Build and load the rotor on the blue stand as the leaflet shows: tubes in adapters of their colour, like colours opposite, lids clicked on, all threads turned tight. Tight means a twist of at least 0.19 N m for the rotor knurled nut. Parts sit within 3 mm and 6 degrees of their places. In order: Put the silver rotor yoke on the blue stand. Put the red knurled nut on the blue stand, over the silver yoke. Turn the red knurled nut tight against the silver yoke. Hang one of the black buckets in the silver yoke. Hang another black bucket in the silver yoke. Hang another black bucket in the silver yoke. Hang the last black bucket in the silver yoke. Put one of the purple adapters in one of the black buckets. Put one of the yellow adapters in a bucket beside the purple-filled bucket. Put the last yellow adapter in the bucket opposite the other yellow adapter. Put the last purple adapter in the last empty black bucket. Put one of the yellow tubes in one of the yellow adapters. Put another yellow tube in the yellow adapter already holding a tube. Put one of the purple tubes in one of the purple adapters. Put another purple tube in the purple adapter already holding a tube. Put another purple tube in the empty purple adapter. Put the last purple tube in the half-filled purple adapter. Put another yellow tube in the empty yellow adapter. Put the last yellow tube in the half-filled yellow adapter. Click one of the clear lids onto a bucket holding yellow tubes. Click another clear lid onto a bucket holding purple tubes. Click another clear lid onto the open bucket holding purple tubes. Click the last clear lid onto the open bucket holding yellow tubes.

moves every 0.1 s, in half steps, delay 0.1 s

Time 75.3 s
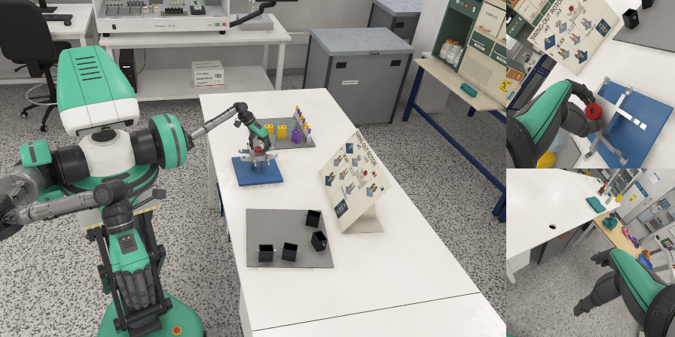C538 R446698394500600500548500412096t515488623i521606624m504606625r487607622l472604602e355680424 L521776647499600502401499517040t516481624i524427625m507425626r490458557l478458551e434746604

L503500500502388499500r500501506l501503504
L500502500502388499500r500501504l501501505e511540463
L500500500500388500500t499500500
L502500499500390500500r500500502l500500503
L503500500501390502500r500500502
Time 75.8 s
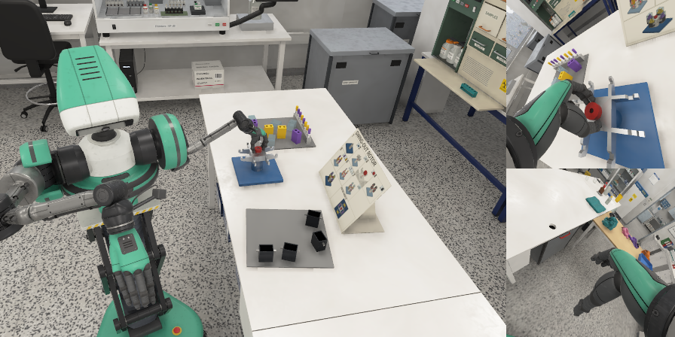C538 R446698394500600500548500412096t515488623i521606624m504606625r487607622l472604602e355680424 L521776647500600501431500427041t516481624i524426625m507425626r490460563l479461557e433757593

L501502502501392502500r500500502l500500502
L500500500503412503500r500500502
L500500500501438504500
L500500500500468503500
L499500498500488503500
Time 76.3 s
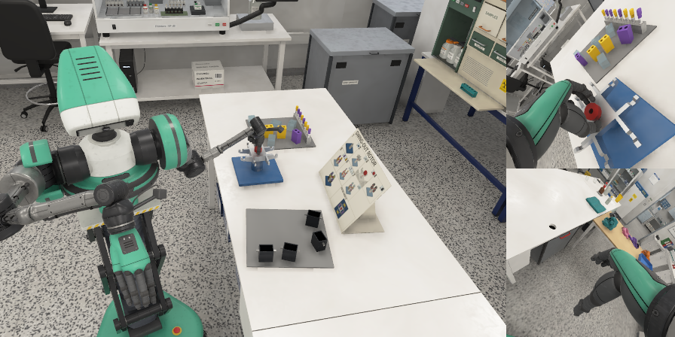C538 R446698394500600500548500412096t515488623i521606624m504606625r487607622l472604602e355680424 L521776647500600501506501400041t515481624i524426625m507425626r490460566l478461559e449760589

hold
hold
L500500500500502500500t500497500i500502500m500504499
L501498502499506498500t500495500i500504500m500506499
L500498500499510498500t500495500i500504500
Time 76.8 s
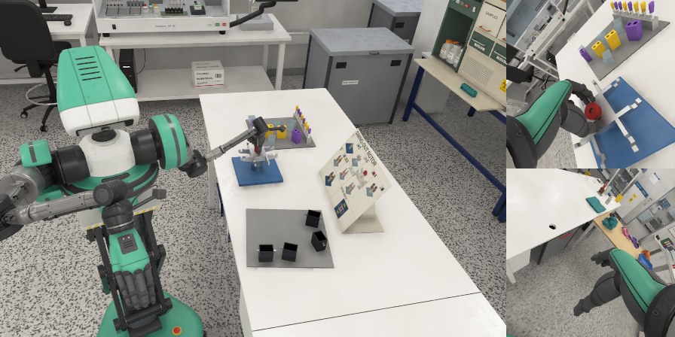C538 R446698394500600500548500412096t515488623i521606624m504606625r487607622l472604602e355680424 L521776647499600501511501401040t515481624i524426625m507425626r490460566l478461560e451760589

L500500500500522500500t500499500i500504500m500504500
L498500501498556501500t500496499i500501500m500501500
L498500501498590501500t501488497i499504499m500505498r500500498l501500498e426496514
L500500500499608498500t501481495i499507498m500508497r500500497
L498498501499612498500t500481495i499507498m499509497l501500497
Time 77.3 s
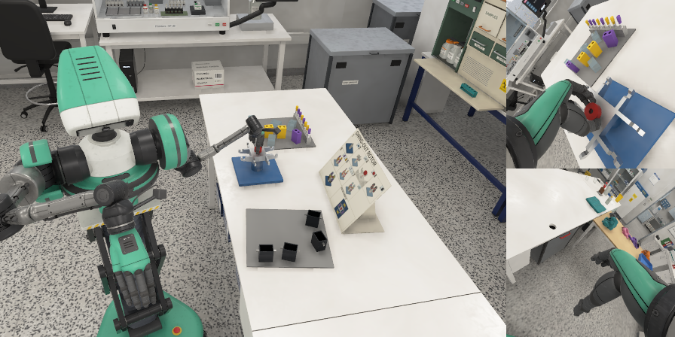C538 R446698394500600500548500412096t515488623i521606624m504606625r487607622l472604602e355680424 L521776647498600501464500407031t517477624i524431625m506430625r490460565l479461559e438759591

L498498501499612498500t499481495i499508498m499509497r500500497
L498498501500612497500r500500497l500500498
L500498503500612497500m500509497l500500498
L500498503499612498500t498481495r500500497l500500498
L500496503499612498500
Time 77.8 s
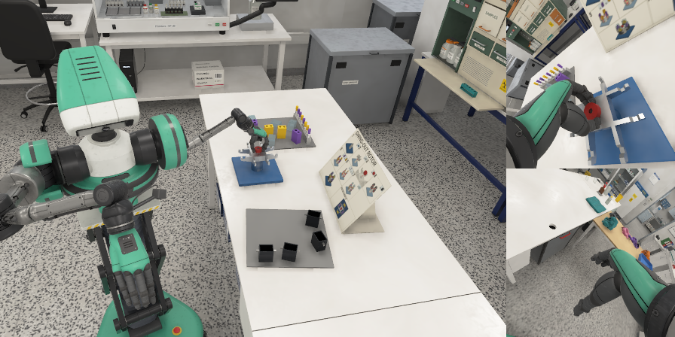C538 R446698394500600500548500412096t515488623i521606624m504606625r487607622l472604602e355680424 L521776646498600502405499470029t517476624i523432624m506431624r490460561l479460555e430752598

L500496503497612497500i499507499r500499497l500499498e554450544
L501496502497612497500
L503496500499612498500
L503496500500612500500t497481495r500499499l500499498
L503496500498608501500
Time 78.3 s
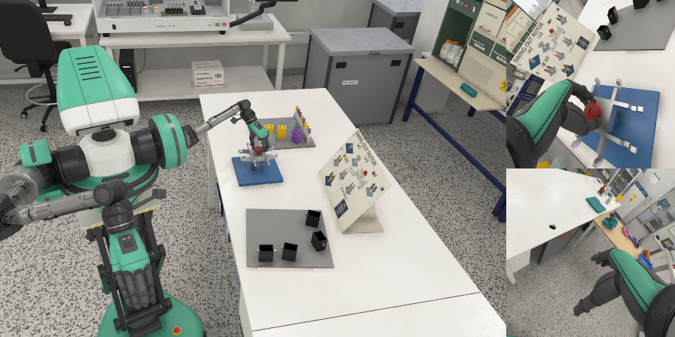C538 R446698394500600500548500412096t515488623i521606624m504606625r487607622l472604602e355680424 L520776647500600502422499562029t518476624i523431625m506431625r490459558l478459553e443738609

L502496499498588501500t493482495i500509498r500499499
L502496499500564500500
L503496497500536500500t487484495r499499499
hold
L503496497t486486496i499507498m502507498r499499499
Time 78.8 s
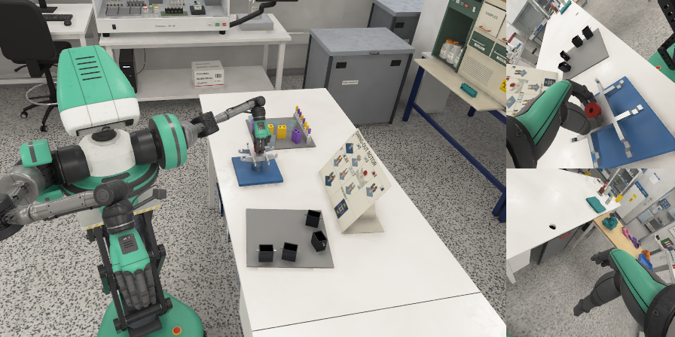C538 R446698394500600500548500412096t515488623i521606624m504606625r487607622l472604602e355680424 L520776647501600501476499597028t523474624i524431625m505431624r490458556l478459551e462724612

Lt487487496i499506498
L503496497500500500500t494491498i499504499m501505499
L503496497500488500500t497497499i500501500m500502499
L505496496500470500500t500500499i500499500m499500500
L504498499500438500500t500501500i500499500m499499500
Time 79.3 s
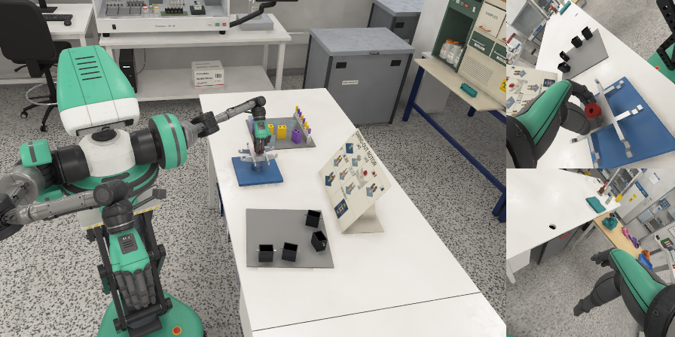C538 R446698394500600500548500412096t515488623i521606624m504606625r487607622l472604602e355680424 L520776647500600501473499596029t522475624i524431625m506431625r489457556l478459551e461725612

L503498500500410500500t500501500i500498500m499498500
L499500498499396498500i500498500m500497500
L497500497499398498500t500502500i500496500m500497500
L499500496499416498500i500497500
L500500497500440500500
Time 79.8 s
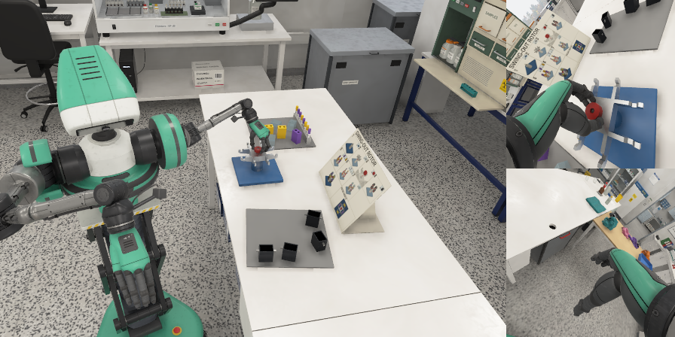C538 R446698395500600500548500412096t515488623i521606624m504606625r487607622l472604602e355680424 L521776647500600501416499554036t522479624i524428625m505428625r489457556l478459551e441739608

L502502499502468499500t497501500i500499500m501499500r500501502l500501501
Lt496501500m501499500r501502506l501502505
L500500503500498500500t495501500i499499500m501499500r500501505l500501504
L498500501r500501503l501501503
Lr500500502l500500502
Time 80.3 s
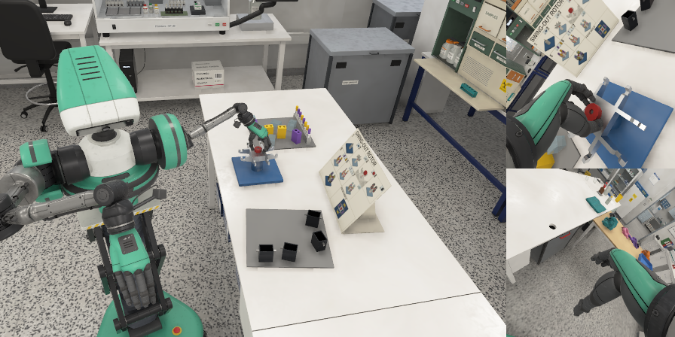C538 R446698394500600500548500412096t515488623i521606624m504606625r487607622l472604602e355680424 L521776646500600501404500528040t518481624i524425625m506426625r490459560l478460555e434744605

Lt498497500i500503500m500502500r500501505l501501504
Lt498492500i500508500m500508500
Lt499496500i500501500m500501500r500500503
Lt501485497i499505499m500505498r500499499l500499499
Lt502471491i499511497m500511496r500500497l501500498
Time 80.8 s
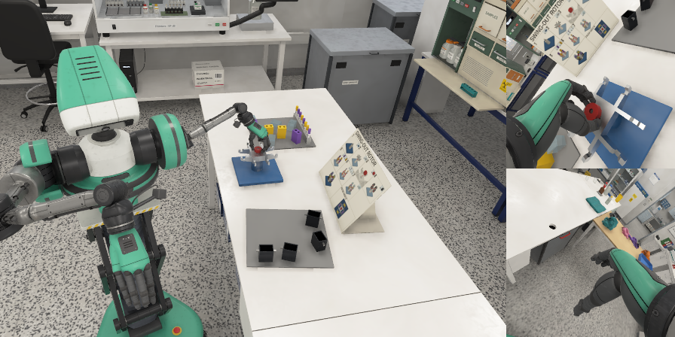C538 R446698394500600500548500412096t515488623i521606624m504606625r487607622l472604602e355680424 L521776646500600501404500528033t515478625i524430625m506430625r490460566l479461559e434744605

Lt503463485i498517495m500516494r500500497l501500497
L503498500499502498500r500500497l501500497
L503498500500512500500t503463484i498518494m500519493r500500497
L503498500500526500500t503463485r500500497l500500498
L504498499500556500500r500500497l500500498
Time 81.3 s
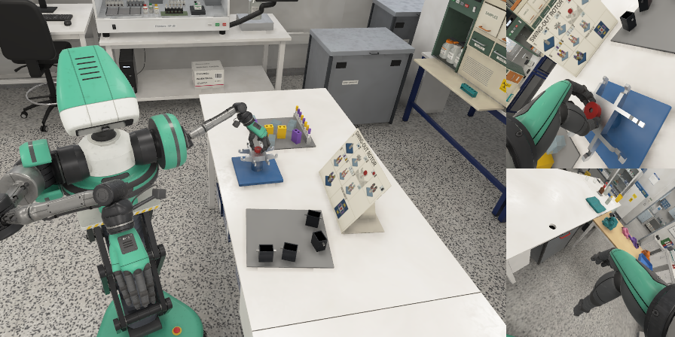C538 R446698394500600500548500412096t515488623i521606624m504606625r487607622l472604602e355680424 L520776647500600501405500530028t516474624i524431625m506430624r490460561l479461555e435743606

L503498497500578500500m499518493l500499498
L502496496500578500500t497464485i498518495m499516494r500499497l500499498
L499496496499560498500
L499496496499534498500t489466486i498517495m501512495l500499498
L500496497500514500500t486468487i498516495r500499499
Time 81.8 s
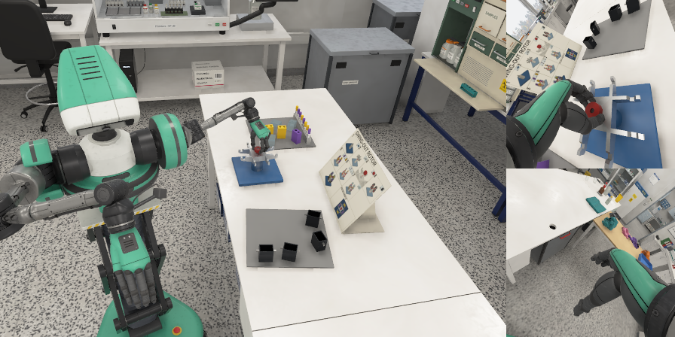C538 R446698395500600500548500412096t515488623i521606624m504606625r487607622l472604602e355680424 L521776647500600501434500575025t527473624i524432625m504434624r490459557l479460552e447734611

Lt485470489i498514496m502511496l500499499
Lt484471489i499513496r499498499
L502496499500504500500t483472489m502511496
L502496499500514500500t481473490i499512497m502510496
L502496499500528500500t481474490i499511497
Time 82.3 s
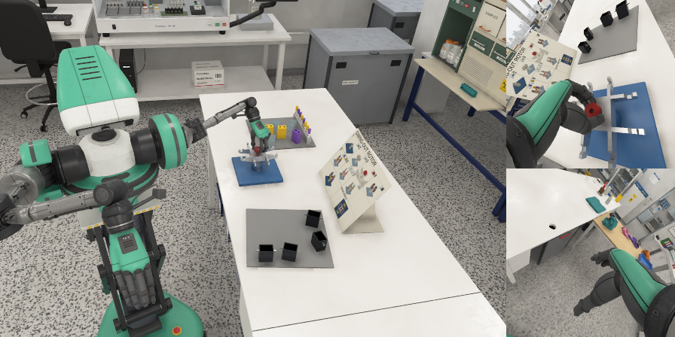C538 R446698394500600500548500412096t515488623i521606624m504606625r487607622l472604602e355680424 L521776647500600500438500579025t526473624i524432625m505433625r490457556l478458551e449733611

L503498500501548502500t481475490i499510497
L504498502502560499500
L508496504502546499500t483477491i499508498m500513495
Lt482476490m500515494
Lt494476491i498508498m499514495
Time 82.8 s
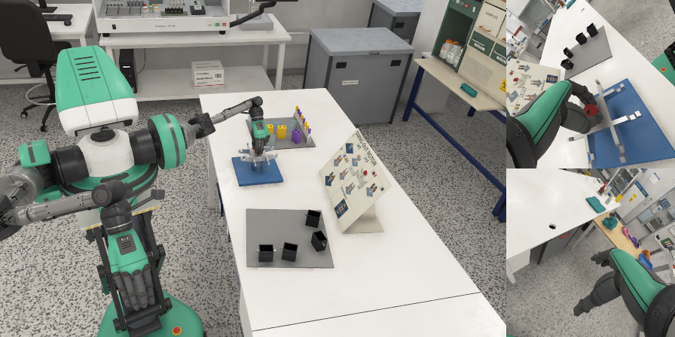C538 R445698394500600500548500412096t515488623i521606624m504606625r487607622l472604602e355680424 L519776646500600500469500595020t525469623i524436624m507430625r490457556l478458551e458726612

hold
Lt496484494i499506498m500511496
Lt497495498i500502499m500504499
Lt498501500i501500500m501500500
Lt497502500i500499500m500499500
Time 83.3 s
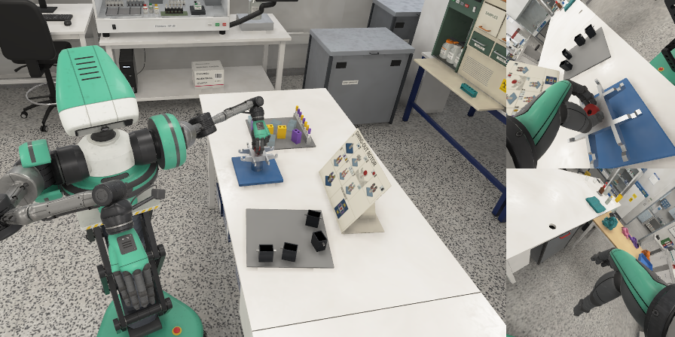C538 R445698394500600500548500412096t515488623i521606624m504606625r487607622l472604602e355680424 L519776646500600500470500596021t528469623i524435624m507430625r490457556l478458551e460726612

Lt496502500i500498500m500498500
Lt496502500i499498500m500498500
Lt493507501i499495500m500495500r500501501l500501501
Lt490512501i499490501m500493500r500501502
Lt488513501i499489501m500496500r500502506l501502505
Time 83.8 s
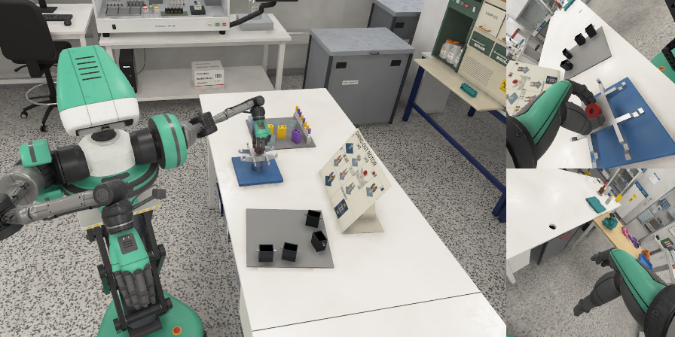C538 R446698394500600500548500412096t515488623i521606624m504606625r487607622l472604602e355680424 L521776647500600501471499596034t525476624i524429625m507425625r490458556l478459551e460725612

Lt488509500i500494501r500501504l501501504
Lt495502500i500499500r501502504
Lt499498500i500502500r501502503l500500502
Lr500501503
L500500500l500500502
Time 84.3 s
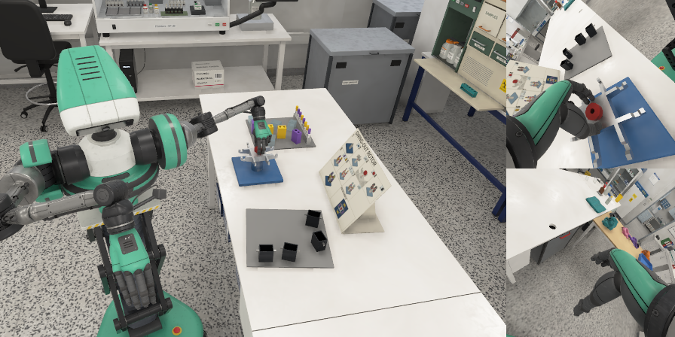C538 R446698394500600500548500412096t515488623i521606624m504606625r487607622l472604602e355680424 L521776647500600501470499596047t514485624i524422625m507422625r491461563l478461556e460725612

Lr500500502
L502496499t500503500i500497500m500497500r500499502l500500502
L500478497t500507500i500493500m500493500
L502458490500502500500
L506446464500504497500l501500501
L514446432501508494500
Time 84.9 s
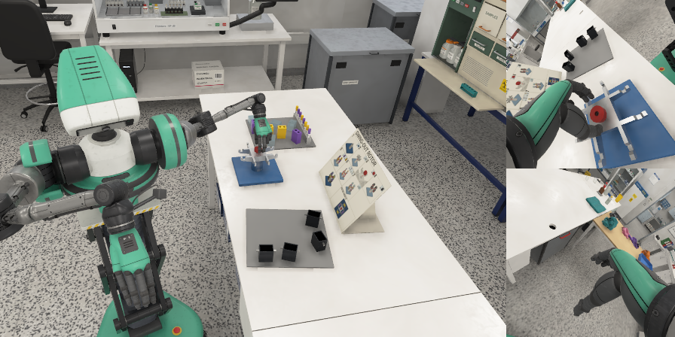C538 R446698394500600500548500412096t515488623i521606624m504606625r487607622l472604602e355680424 L521770645500600501471499596058t515490624i524417626m507416625r490460566l478461559e459724612

L516470406502510493500
L520494393501512492500
L522512388501512492500
L523518390499512493500
L522520391498512491500
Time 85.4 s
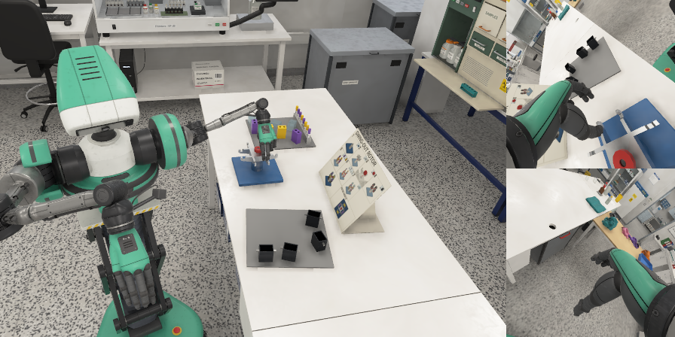C538 R446698394500600500548500412096t515488623i521606624m504606625r487607622l472604602e355680424 L527767618508600503481498598060t515491624i524416626m507416625r490460566l479461559e449737609

L522518391498512491500
L522518391500512490500
L523518390500512490500
L522520391498512491500
L522520391499512493500
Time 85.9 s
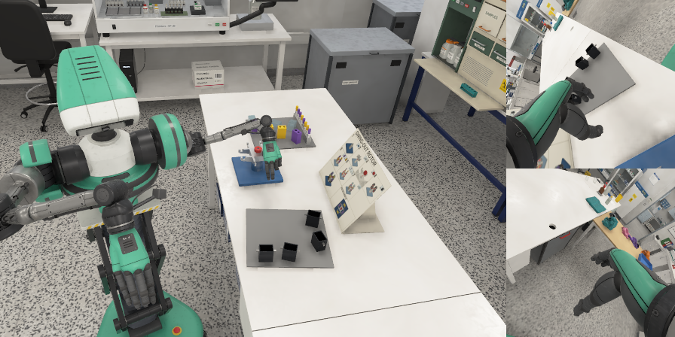C538 R446698394500600500548500412096t515488623i521606624m504606625r487607622l472604602e355680424 L533771592515599502491499600060t515491624i524416626m507416625r490460566l479461559e449745604

L522518391498512491500
L522518391500512490500
L522518391498512491500
L520518393498512491500
L520518393498512491500
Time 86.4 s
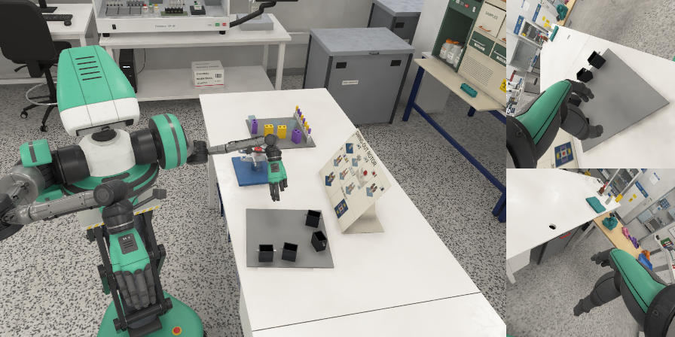C538 R446698394500600500548500412096t515488623i521606624m504606625r487607622l472604602e355680424 L539776564522598500501500600060t515491624i524416626m507416625r490460566l479461559e453751598

L522518391500512490500
L523518393500510490500
L522518394498510491500
L522518394497512490500
L522518394497512490500
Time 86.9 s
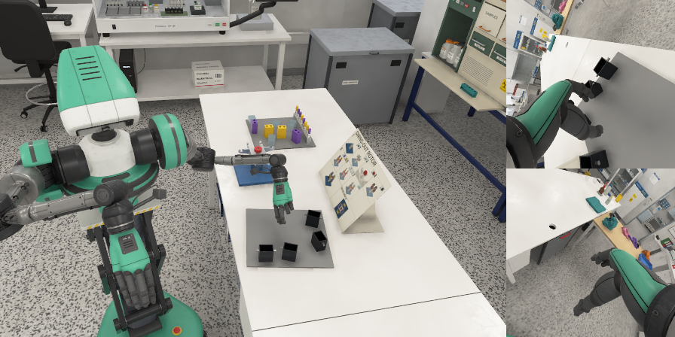C538 R446698394500600500548500412096t515488623i521606624m504606625r487607622l472604602e355680424 L545781537529596497511500599060t515491624i524416626m507416625r490460566l479461559e461755591

L522518394498512491500
L520518398498512491500
L517516414498510491500
L513514435498506494500
L508512465497504497500
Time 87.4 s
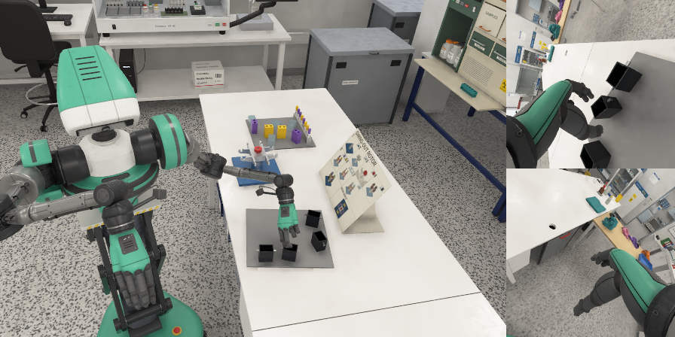C538 R446698394500600500548500412096t515488623i521606624m504606625r487607622l472604602e355680424 L550786510536593493521500598060t515491624i524416626m507416625r490460566l479461559e473756581

L504508489
hold
L500502503
hold
hold
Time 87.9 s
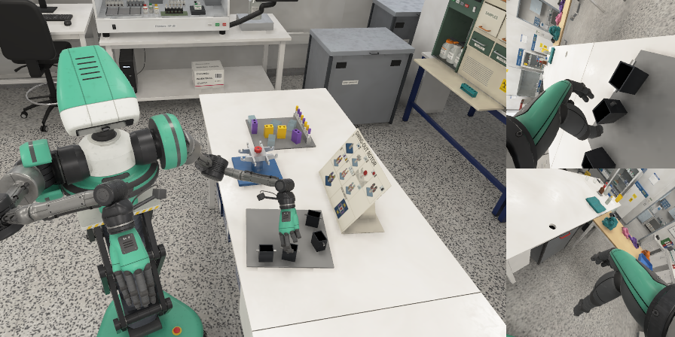C538 R446698394500600500548500412096t515488623i521606624m504606625r487607622l472604602e355680424 L551787509536593491522500598060t515491624i524416626m507416625r490460566l479461559e474757580

L500514500t500496500i500503500m499503500
L497528500t500494500i500505500m499505500
L497536500502498499500m500505500
L498532501t500495500i500505500m500505500
L500520500t500496500i500505500m500505500
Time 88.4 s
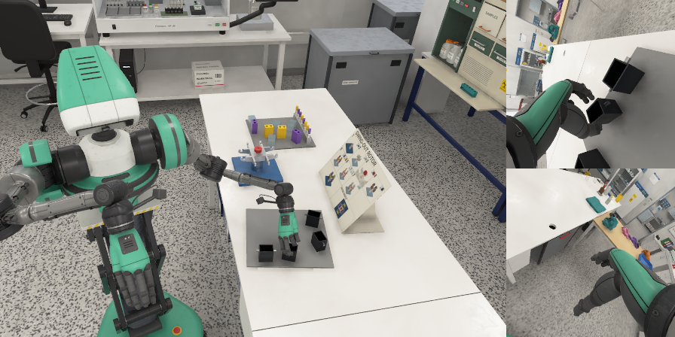C538 R446698394500600500548500412096t515488623i521606624m504606625r487607622l472604602e355680424 L551793509537593492521500598050t515486624i523421626m506420625r490460566l479461559e472758579

L500506500t500496500i500505500m500505500
Lt500496500i500505500m500505500
Lt500496500i500505500m500505500
Lt500496500i500505500m500505500
Lt500496500i500506500m500505500
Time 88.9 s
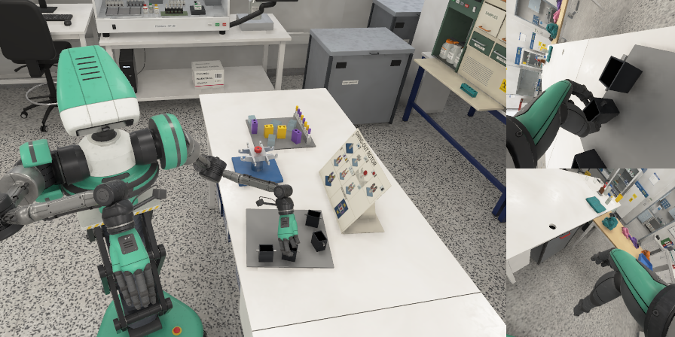C538 R446698394500600500548500412096t515488623i521606624m504606625r487607622l472604602e355680424 L551795509537593492521500598036t515480624i524429626m506428626r490460566l479461559e472758579

Lt500498499i500502499m500501499
Lt501490498i500504498m500504498r500500498l500500499
Lt502483496i499507498m500507497r500500497l500500497
L500496503t502481496i499509499m500508498
L497484513i499509499r500500497l501500497
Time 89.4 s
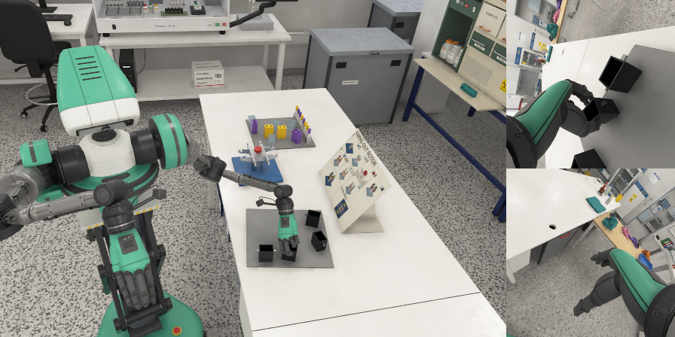C538 R446698394500600500548500412096t515488623i521606624m504606625r487607622l472604602e355680424 L551795509537593492521500598033t515478624i524430625m506430625r490460564l479460557e472758579

L493470529500498500500t501482496i499510498m499509498r500500497
L487464560500494500500m499509497l501499498
L480466589500490500500r500500497l500500498
L476470606500488500500
L475470608500488500500r500499497l500500498
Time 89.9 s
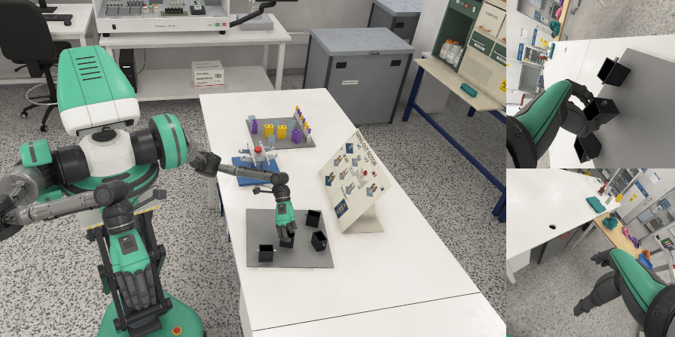C538 R446698394500600500548500412096t515488623i521606624m504606625r487607622l472604602e355680424 L548788523538592494516500599033t515478624i524430626m506430625r490460560l479460554e466757585

L477470607500490500500
L477472607501490502500
L478472609501488502500r499499498l500499499
L477470610501488502500
L477472610501488502500
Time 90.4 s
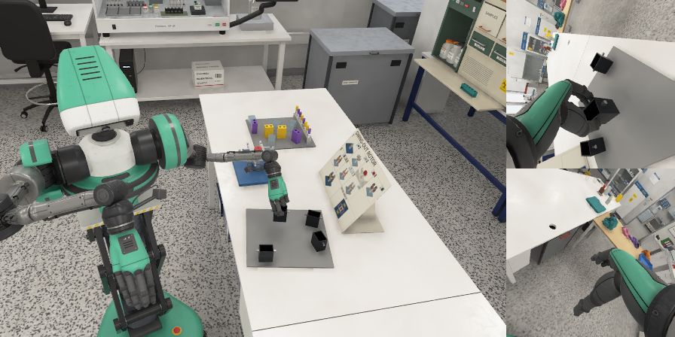C538 R446698394500600500548500412096t515488623i521606624m504606625r487607622l472604602e355680424 L541780550538592498506500600033t515478624i524430626m506430625r490459557l479459552e452755594

L475472608500488500500r500498499l500499499
L475472608500488500500
L477470607501490502500
L477470607501490502500
L478472609501488502500
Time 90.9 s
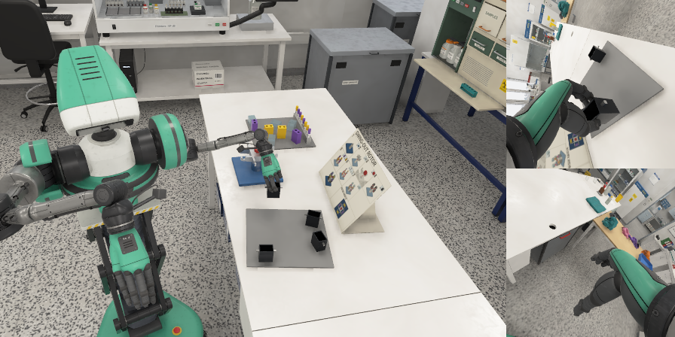C538 R446698394500600500548500412096t515488623i521606624m504606625r487607622l472604602e355680424 L535772581538593502496500600033t515478624i524430626m506430625r490457556l478458551e440750601

L477472610500488500500
L477472607500488500500
L477472607501488502500
L477472607501490502500
L477470607502490499500
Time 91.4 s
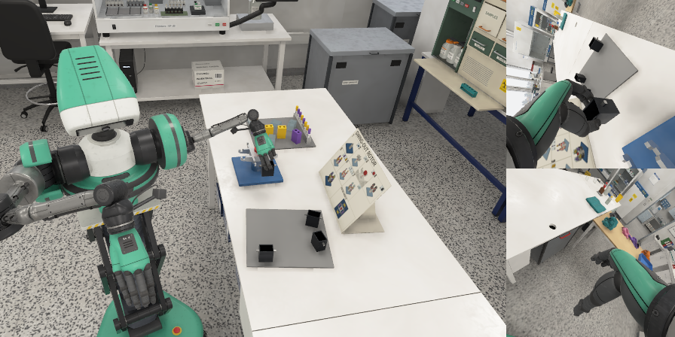C538 R446698394500600500548500412096t515488623i521606624m504606625r487607622l472604602e355680424 L529765606537593505486500599033t515478624i524430626m506430625r490457556l478458551e437745604

L477474602502488499500
L482488582501490502500
L487502557501494502500
L493508529
L498508510
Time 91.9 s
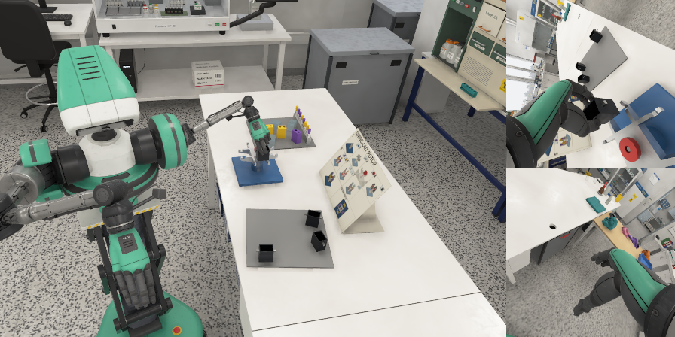C538 R446698395500600500548500412096t515488623i521606624m504606625r487607622l472604602e355680424 L524762627537593508479500598033t515478624i524430626m506430625r490457556l478458551e437739609

hold
hold
hold
hold
L500502500500498500500
L499506498498498501500
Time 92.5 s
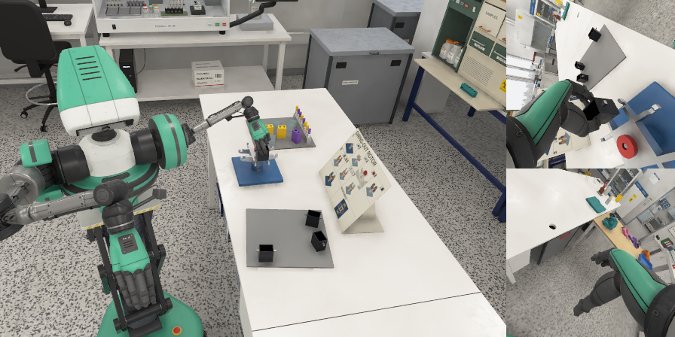C538 R446698394500600500548500412096t515488623i521606624m504606625r487607622l472604602e355680424 L524763628537593509479499598033t515478624i524430626m506430625r490457556l478458551e437739609

L499510498
L499514498
L500516500
L498520501
L498532501
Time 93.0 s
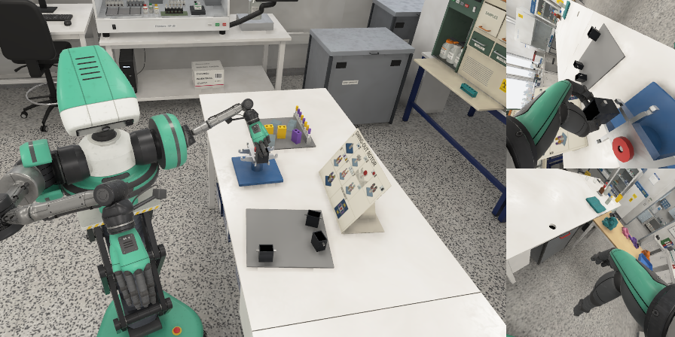C538 R446698394500600500548500412096t515488623i521606624m504606625r487607622l472604602e355680424 L524767628536593508478500598033t515478624i524430626m506430625r490457556l478458551e437740608

L499546498
L500554497
L500552500t500482496m500508497
L500536500
L499516498
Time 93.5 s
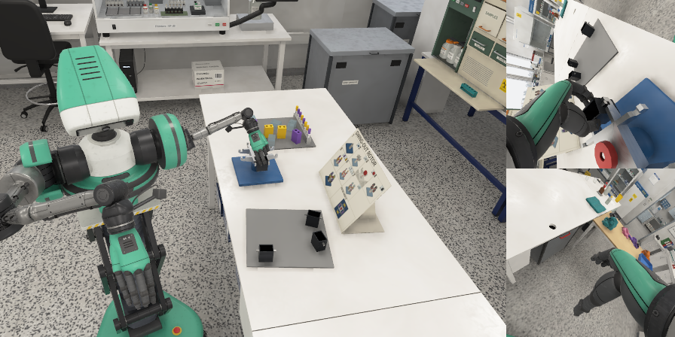C538 R446698394500600500548500412096t515488623i521606624m504606625r487607622l472604602e355680424 L524779628536593508478500598033t515478624i524430626m506430625r490457556l478458551e436744605

L499504498
hold
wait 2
L500498500t501486497i499507498m500506498
L500496500t500495499i500503499m500502499
L500494500t500501500i500499500m500499500
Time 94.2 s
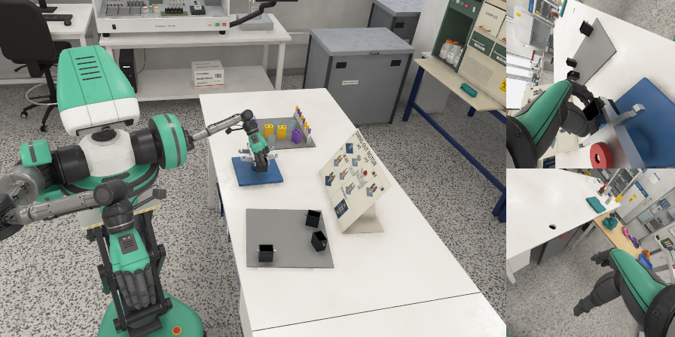C538 R446698394500600500548500412096t515488623i521606624m504606625r487607622l472604602e355680424 L524780628536593508478500598033t514478624i524430625m506430625r490457556l478458551e436744605

L500490503t500501500i500499500m500499500
L498474501t500501500i500498500m500498500
L499458496t500502500i500498500m500498500
L500446472500502503500t500503500i500497500m500497500
L503448443499502506500t500502500i500496500m500497500r500502504l501502502
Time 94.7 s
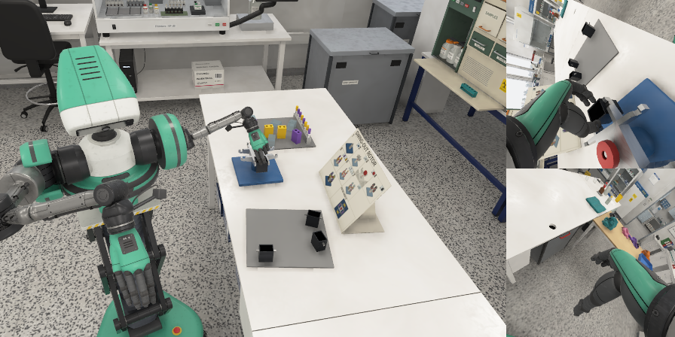C538 R446698394500600500548500412096t515488623i521606624m504606625r487607622l472604602e355680424 L524775628536593508478500598038t514481624i524428625m506427625r490457556l478458551e436743606

L504470417499504508500l501502503
L504498401498504510500r500502507l501502506
L504512395498504510500
L503516394496504508500r500500504l500501503
L503516394496504508500r500500502l500500502
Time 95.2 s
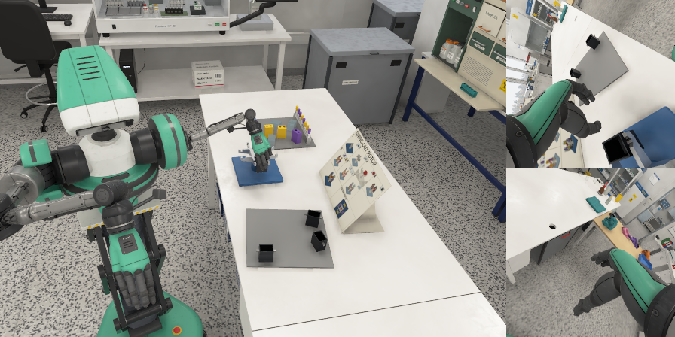C538 R446698394500600500548500412096t515488623i521606624m504606625r487607622l472604602e355680424 L525770607530595507481499598043t514482624i524424625m506425625r490459563l479461556e434745604

L504516395498504510500r500500502l500500502
L504516395498504510500
L505516392496504508500l500500501
L503516394496504508500t501499500r500500501
L504516395498506510500
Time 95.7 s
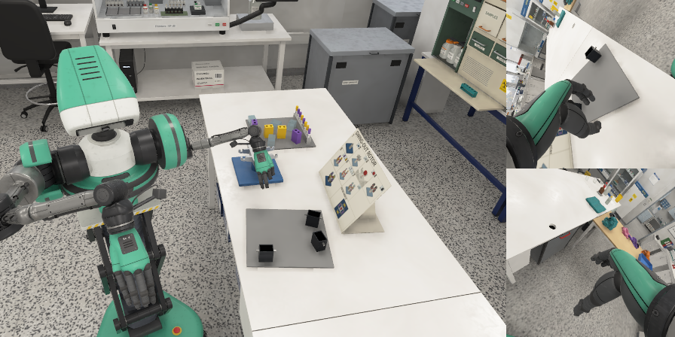C538 R446698394500600500548500412096t515488623i521606624m504606625r487607622l472604602e355680424 L526775579522597504484499599043t514483624i524424625m506425625r490459565l479461559e436750600

L504516395498506510500
L505516392498504510500
L503516394498504507500
L503514394498504507500
L503516394498504510500
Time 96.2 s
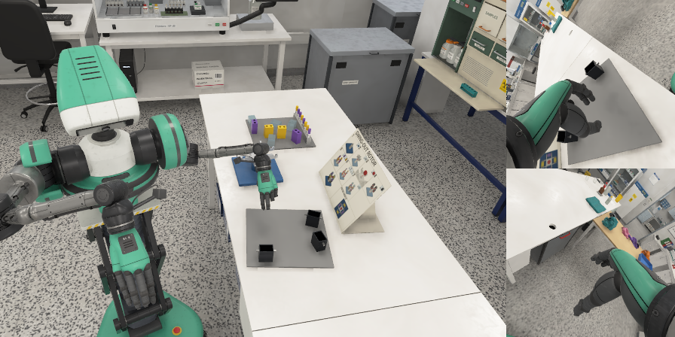C538 R446698394500600500548500412096t515488623i521606624m504606625r487607622l472604602e355680424 L526779552514599502489499599042t515482624i524424625m506425625r490459566l478461559e444754596

L503516394498504510500
L504516395499504508500
L504516395498504507500
L504516395498504507500
L503514399498504507500
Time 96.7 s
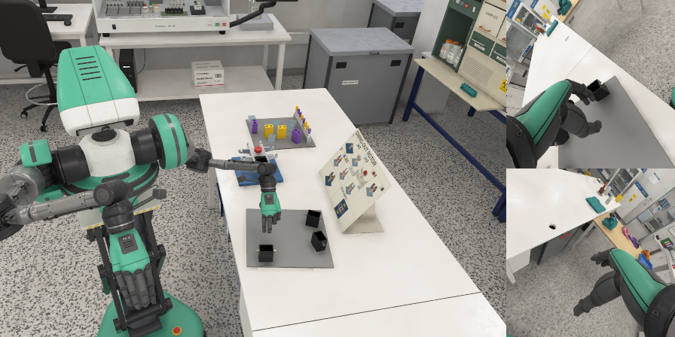C538 R446698394500600500548500412096t515488623i521606624m504606625r487607622l472604602e355680424 L527784525506600501492499600042t515482624i524424625m506425625r490459566l478461559e458757590

L502512418498504507500
L503512441
L502510467497500503500
L500508490498500501500
hold
